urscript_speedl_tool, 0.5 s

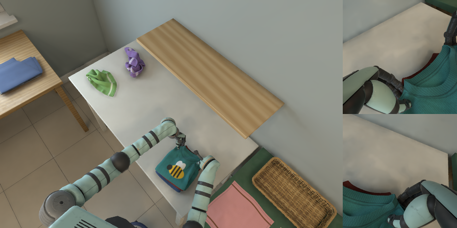R 159 1222 430, -50 86 11, 76 38 52, 16, tips 14 27 104, 17 57 105, 4 52 104. L 51 1223 520, -5 88 -47, -64 -39 -66, 12, tips 13 -29 105, 17 -56 105, 4 -51 104. Base. Camera 1276, 0 86 51, 100 0 0

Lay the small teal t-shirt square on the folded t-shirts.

speedl(in_tool([0.012, 0.017, -0.011, -0.19, 0.02, -0.05]), a=5) # right
rq_move(202) # right
set_thumb([0.000, 0.000, 0.000]) # right
set_index([0.000, -0.002, 0.000]) # right
set_middle([-0.002, -0.001, 0.000]) # right
speedl(in_tool([0.003, -0.015, -0.014, 0.18, 0.00, 0.05]), a=5) # left
rq_move(219) # left
set_thumb([0.000, -0.003, 0.000]) # left
set_index([0.002, 0.001, 0.000]) # left
set_middle([0.000, 0.002, 0.000]) # left
set_base([0.000, 0.000, 0.000])
